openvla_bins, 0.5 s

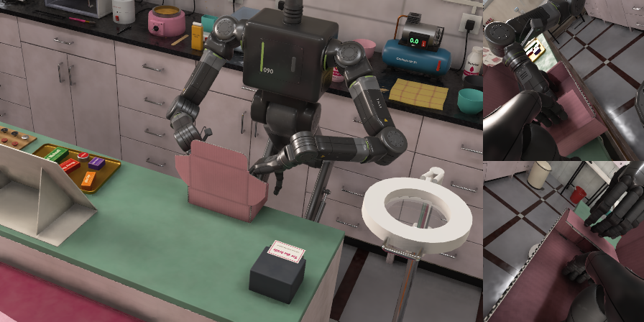R -74 111 2008, -5 84 54, 91 27 -33, 75, tips 15 3 124, 21 94 125, 4 93 124, -12 95 121, -28 95 107. L 73 81 1938, -9 83 56, 90 31 -31, 57, tips 15 -9 125, 21 -81 125, 4 -83 125, -13 -85 122, -28 -86 109. Camera 2005, 5 -84 -54

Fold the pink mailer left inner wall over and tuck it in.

127 128 128 128 128 128 208 128 128 128 128 128 128 128 128 128 128 128 128 128 128 128 118 146 144 126 130 125 109 129 115 126 128 136 127 128 134 127 128 134 128 128 134 128
